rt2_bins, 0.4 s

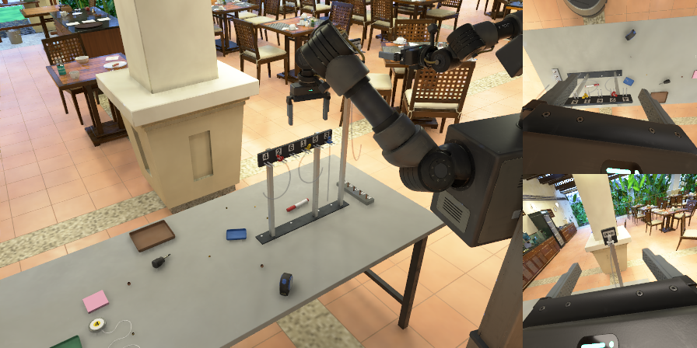R 600 54 789, 95 28 -10, 28 -96 0, 110. L 507 405 632, 0 0 -100, 0 100 0, 110. Base. Camera -660 856 1194, 83 -20 -53, -26 -96 -4

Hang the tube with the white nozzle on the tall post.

0 128 128 128 128 128 128 0 128 128 128 128 128 128 0 128 128 128
